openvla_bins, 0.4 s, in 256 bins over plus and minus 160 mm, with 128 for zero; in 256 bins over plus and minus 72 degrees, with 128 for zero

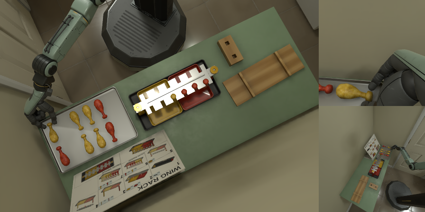R -465 72 1171, 30 71 64, -92 39 -1, 14, tips 20 33 149, 21 79 151, 8 52 89, -13 48 79. Base. Camera 2028, -1 -12 -99

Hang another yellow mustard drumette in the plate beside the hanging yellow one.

128 128 128 128 128 128 12 128 131 128 129 124 127 128 128 128 128 128 128 128 128 128
